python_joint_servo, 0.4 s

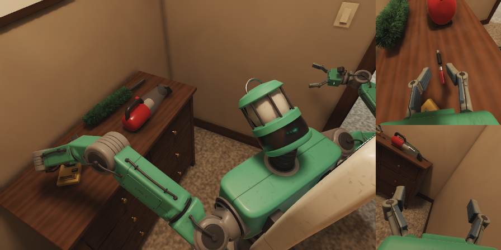R joints 123 121 75 103 147 56 -82, 371 -625 156, 83 55 -10, 56 -78 29, 116. L joints 122 20 -32 63 68 -81 58, 630 484 61, 37 -67 -65, -88 -48 0, 35. Torso joints 155. Base. Camera -162 432 887, 60 -34 -73, -54 -84 -4
right.servo_j([2.144, 2.107, 1.305, 1.794, 2.570, 0.971, -1.439])
right.gripper.move(0.116)
left.servo_j([2.136, 0.346, -0.557, 1.100, 1.187, -1.417, 1.010])
left.gripper.move(0.035)
torso.move(0.155)
base.move(0.000, 0.000, 0.000)

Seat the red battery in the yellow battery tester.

left.servo_j([2.112, 0.351, -0.538, 1.114, 1.192, -1.393, 0.982])
